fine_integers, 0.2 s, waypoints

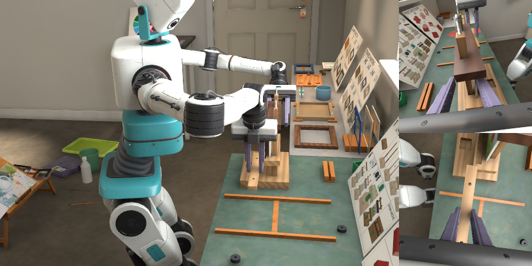R 343 -227 140, 7 21 -98, 96 -29 0, 25. L 489 57 167, -24 -83 -50, -96 27 0, 50. Base. Camera 62 -1485 796, 8 92 -38, 99 -11 -4
34260,-22729,14035,-24106,-17863,-2696,2479,48859,5720,16737,13201,-17493,7637,5014,0,0,0

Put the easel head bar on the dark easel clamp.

35129,-14777,20035,-24007,-17899,-2795,42,48765,5647,16728,13220,-17484,7660,4943,-3,-1,7
